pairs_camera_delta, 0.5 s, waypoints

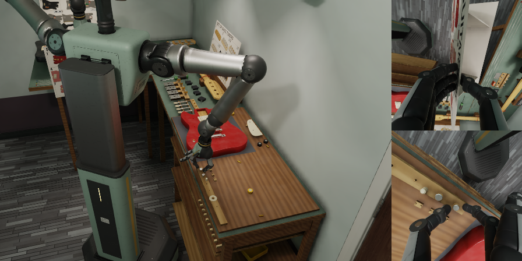R 25 174 1596, -9 78 62, -84 -39 37, 21, tips 0 -20 145, 23 98 133, 0 19 146, -23 103 129. L -615 -477 1867, -5 77 64, -42 -60 68, 0, tips 0 9 144, 23 -6 146, 0 -6 146, -23 -6 146. Base. Camera 1122, 2 -81 -59

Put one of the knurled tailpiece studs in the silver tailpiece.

R: position x=+0 y=+3 z=+2 grip=+1 thumb thumb_x=+0 thumb_y=+0 thumb_z=+0 index index_x=+0 index_y=+4 index_z=-4 middle middle_x=+0 middle_y=+0 middle_z=+0 ring ring_x=+0 ring_y=+0 ring_z=+0 | L: position x=+0 y=-1 z=-1 rotation rx=+0.1 ry=+0.0 rz=+0.0 thumb thumb_x=+0 thumb_y=-22 thumb_z=-13 index index_x=+0 index_y=+15 index_z=-8 middle middle_x=+0 middle_y=+13 middle_z=-7 ring ring_x=+0 ring_y=+14 ring_z=-7 | base forward=+0 left=+0 turn_left=+0.0
